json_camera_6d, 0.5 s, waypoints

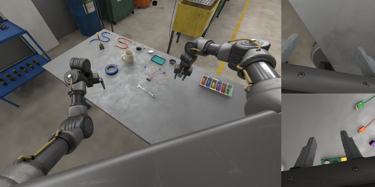R 291 -117 851, 3 46 89, -96 -24 16, 48. L -302 -30 743, 0 55 84, 97 -22 14, 110. Base. Camera 723, 0 -55 -84
{"right": {"position": [0.291, -0.117, 0.851], "rotation": [-0.285, 0.855, -0.433, -0.958, -0.240, 0.157], "gripper": 0.048}, "left": {"position": [-0.302, -0.030, 0.743], "rotation": [-0.261, -0.809, 0.527, 0.965, -0.218, 0.143], "gripper": 0.110}, "base": [0.000, 0.000, 0.000]}

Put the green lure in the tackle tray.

{"right": {"position": [0.168, -0.120, 0.853], "rotation": [-0.204, 0.821, -0.534, -0.979, -0.167, 0.116], "gripper": 0.048}, "left": {"position": [-0.302, -0.030, 0.743], "rotation": [-0.261, -0.809, 0.527, 0.965, -0.219, 0.142], "gripper": 0.110}, "base": [0.000, 0.000, 0.000]}
